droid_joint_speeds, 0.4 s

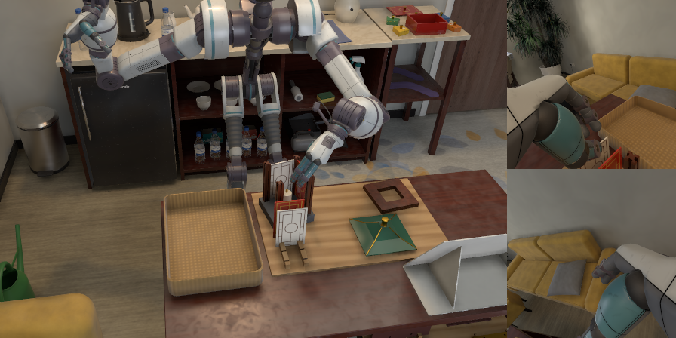R joints 8 59 85 129 71 -108 100, 394 -653 1257, 75 32 -58, 18 -94 -29, 119, tips 21 -14 152, 30 130 154, 6 130 155. L joints 87 23 -37 88 62 -66 21, 882 -16 1039, 1 -49 -87, -88 41 -24, 13, tips 22 -41 153, 34 -75 155, 9 -75 154. Torso joints 403. Base. Camera 2075 -375 2015, -78 14 -61, 17 99 1

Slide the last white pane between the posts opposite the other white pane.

[0.00, 0.00, 0.00, 0.00, 0.00, 0.00, 0.00, 0.00, 0.000, 0.000, 0.000, 0.000, 0.000, 0.000, 0.000, 0.000, 0.000, -0.09, -0.14, 0.10, -0.19, -0.16, 0.11, 0.54, 0.89, 0.000, 0.000, 0.000, 0.000, 0.000, 0.000, 0.000, 0.000, 0.000, 0.000, 0.000, 0.000, 0.000]
